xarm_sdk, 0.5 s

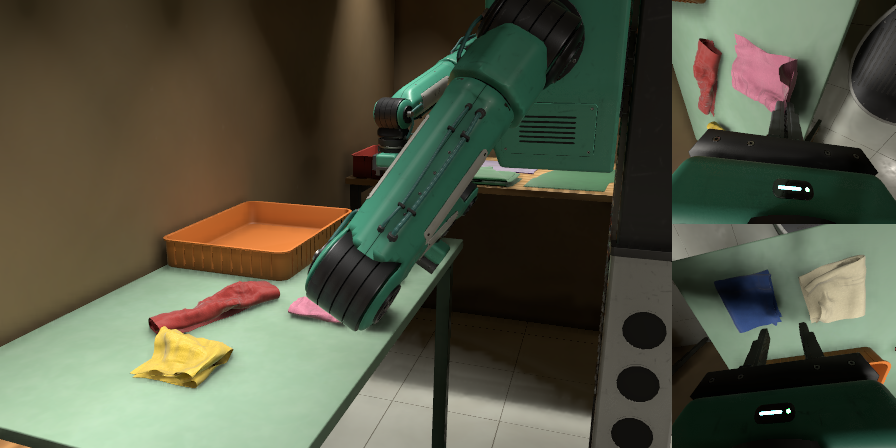R 412 -260 141, 0 0 -100, 0 100 0, 44. L 310 101 76, 53 0 -85, -85 0 -53, 2. Base. Camera -22 1191 489, 36 -90 -26, -93 -37 -1
right.set_servo_cartesian([412.3, -259.8, 141.0, -180.0, 0.1, 179.8])
right.set_gripper_position(339)
left.set_servo_cartesian([309.8, 101.3, 76.2, -148.2, -0.1, -89.9])
left.set_gripper_position(16)
base.move(0.0, 0.0, 0.0)

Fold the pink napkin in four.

right.set_servo_cartesian([412.3, -260.0, 140.9, -180.0, 0.2, 179.8])
left.set_servo_cartesian([346.5, 100.1, 95.8, -166.7, 0.0, -89.6])
left.set_gripper_position(27)
